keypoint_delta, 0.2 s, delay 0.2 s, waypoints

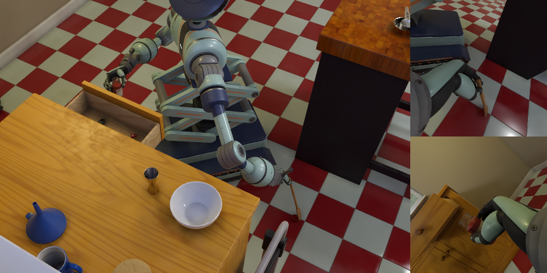R -401 1469 1521, 27 1 -96, -96 -5 -27, 36, tips 15 21 124, 21 72 125, 4 72 126, -13 72 122. L 417 1821 1223, 65 76 -10, 22 -31 -93, 0, tips 16 -48 121, 22 -68 129, 4 -57 125, -10 -43 56. Camera 2081, 0 77 64, 100 0 0

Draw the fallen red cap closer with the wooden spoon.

R500499500485498495514501504t501523494i500490498m500492497r501496499 L493498502t502492496i499510499m500498501r500500500
